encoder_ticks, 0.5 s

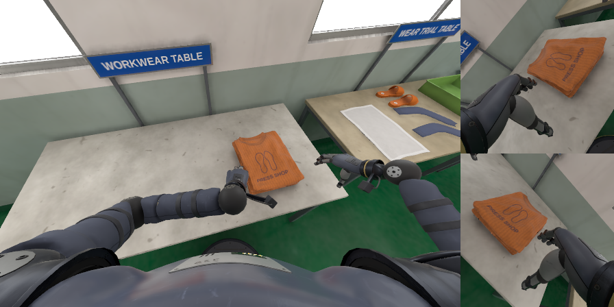R joints -23 55 16 109 75 -54 -29, 419 -405 222, 6 4 -100, 86 50 7, 96, tips 15 -12 123, 21 105 124, 4 106 125, -12 104 122, -28 104 103. L joints 31 15 -78 122 -5 -98 69, 363 -43 218, 7 -2 -100, -98 18 -7, 96, tips 15 12 123, 21 -106 124, 4 -106 126, -13 -106 122, -27 -99 105. Torso joints 892. Base. Head 0 55. Camera 122 0 792, 57 0 -82, 0 -100 0
1786,2673,2234,3293,2904,1430,1716,96,15,-12,123,21,105,124,4,106,125,-12,104,122,-28,104,103,2398,2219,1156,3432,1989,932,2837,96,15,12,123,21,-106,124,4,-106,126,-13,-106,122,-27,-99,105,892,0,0,2048,2049,2674

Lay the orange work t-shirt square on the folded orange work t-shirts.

1710,2663,2302,3329,2884,1419,1743,96,15,-12,123,21,105,124,4,106,125,-13,106,121,-28,104,103,2389,2432,1196,3540,2071,1051,2796,96,15,12,123,21,-106,125,4,-106,126,-12,-107,122,-28,-104,102,892,0,0,2048,2047,2674
